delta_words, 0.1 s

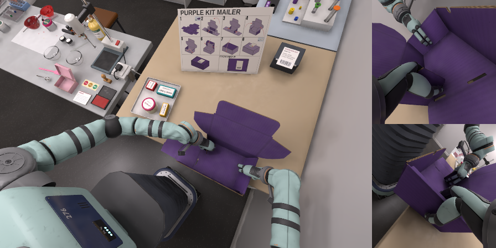R 166 789 30, 5 100 -2, -87 6 49, 30, tips 13 25 103, 17 70 107, 3 66 105. L 1 809 144, 0 100 0, -97 0 24, 0, tips 16 -30 104, 19 -41 105, 3 -40 105. Base. Camera 1623, -12 94 32, 99 13 0

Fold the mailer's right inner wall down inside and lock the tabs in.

R right 3 down 3 tipaway 0 close 20t501514496i500495499m500493499 L left 1 down 16 away 2 tipaway 0 open 1t498490497i498507497m500501499 B500500500
